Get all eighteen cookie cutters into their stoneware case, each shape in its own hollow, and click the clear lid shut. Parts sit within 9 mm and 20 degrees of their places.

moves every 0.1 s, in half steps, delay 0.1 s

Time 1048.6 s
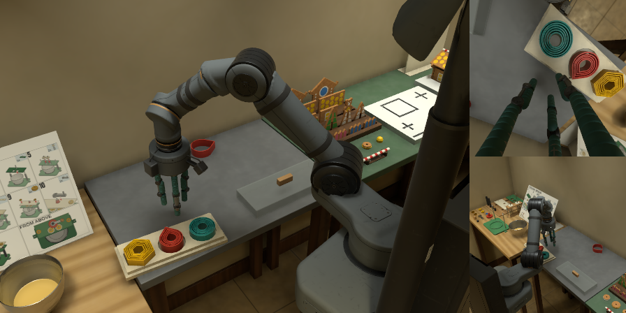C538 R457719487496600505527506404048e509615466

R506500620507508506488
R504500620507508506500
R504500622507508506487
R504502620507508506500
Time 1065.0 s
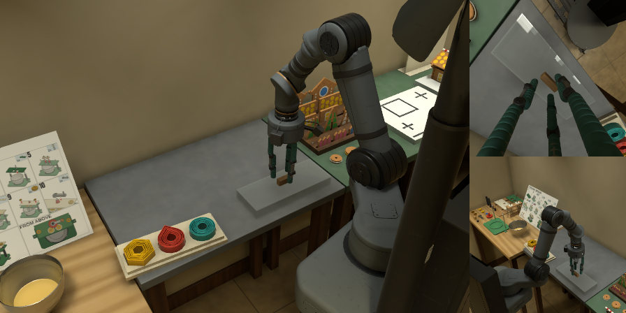C538 R534722516500600500554500416044e558604485

R500514500502500500474
hold
hold
R500500500
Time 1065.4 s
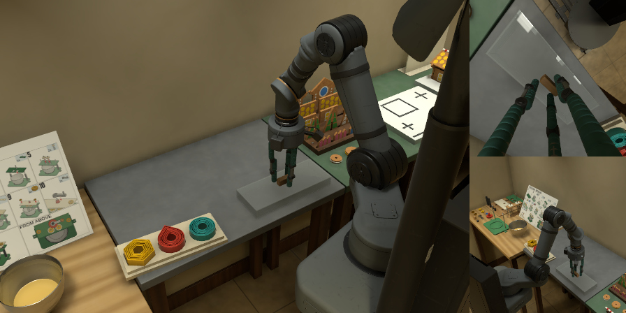C538 R534725516500600501554500416037e557606486

hold
hold
hold
R500500500500500500492
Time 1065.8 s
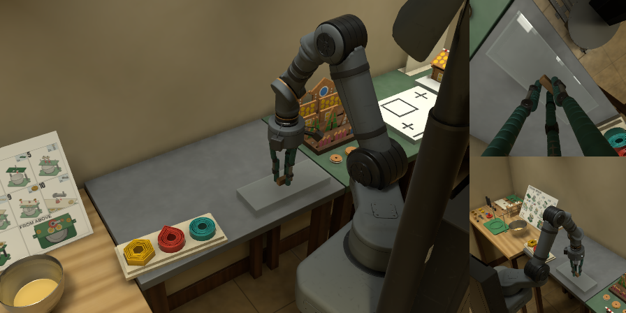C538 R534725516500600501554500416025e557605486

R500498500
R500486500
R500468500
R500446500
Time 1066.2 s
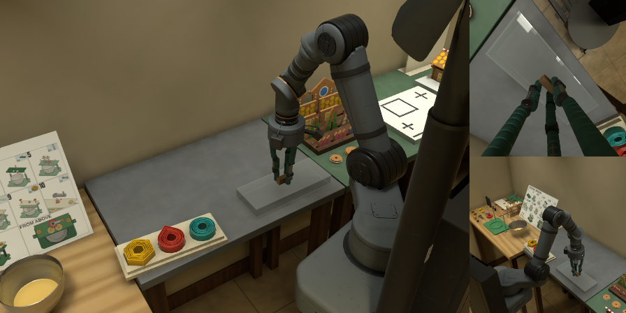C538 R534722516500600501554500416025e558604485

R495434497
R468450479
R435476459
R411492441498502500500
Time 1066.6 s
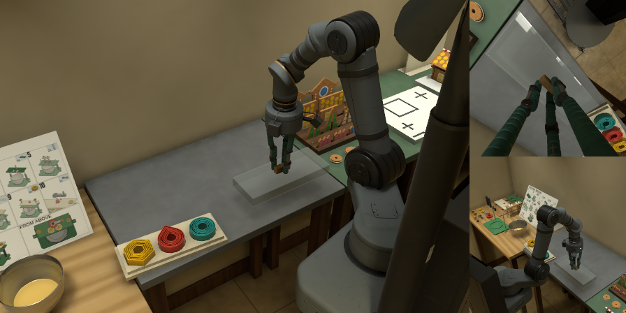C538 R527712512500600501554501416025e558601478

R400496433498504500500
R399498430
R397498430500504500500
R394498431
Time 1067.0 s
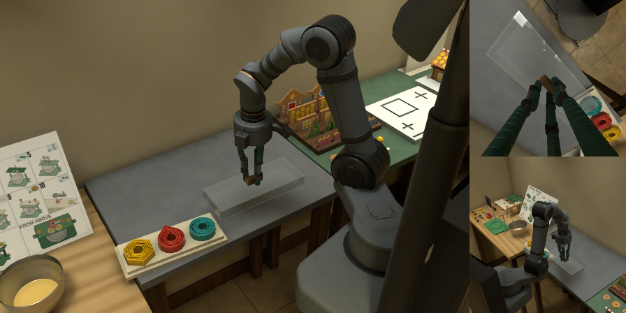C538 R508711499501600500552500414025e548601474

R397498430500502502500
R399500430500504502500
R397500430
R397502430500502502500e428524474
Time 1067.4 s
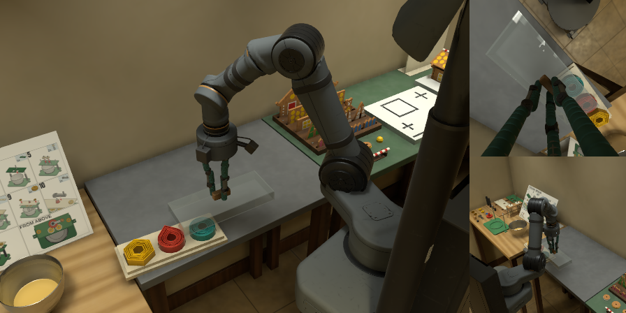C538 R486711484501600501549500413025e532603467

R396502432500504502500
R400502435
R405504438500502502500
R427508451500502502500
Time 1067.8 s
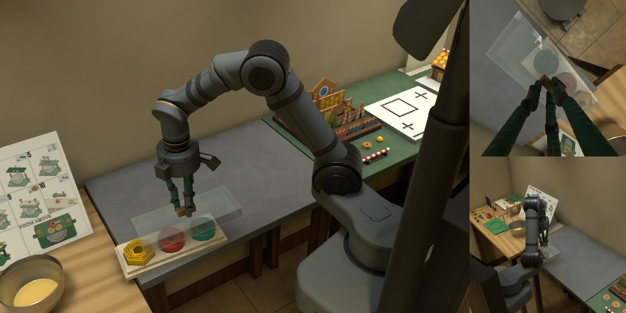C538 R461712468501600500547500412025e511610459

R452508467
R477504485
hold
hold
